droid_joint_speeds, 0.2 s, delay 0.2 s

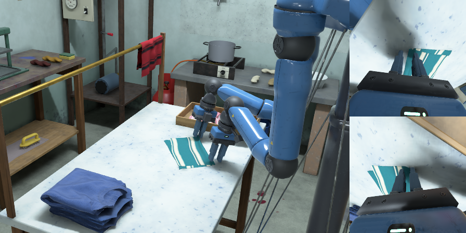R joints -9 -2 111 8 -97 -117, 451 -127 23, 18 16 -97, -77 -59 -24, 15. L joints -46 -11 121 -13 -106 -10, 318 43 24, 20 12 -97, 76 61 23, 26. Torso joints 670. Base. Camera -20 1345 759, 34 -85 -39, -92 -39 5

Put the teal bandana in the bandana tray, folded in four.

[-0.02, 0.04, -0.03, -0.07, -0.13, 0.00, 0.72, 0.04, 0.02, -0.01, 0.13, -0.04, 0.01, 0.72, 0.000, 0.000, 0.000, 0.00]
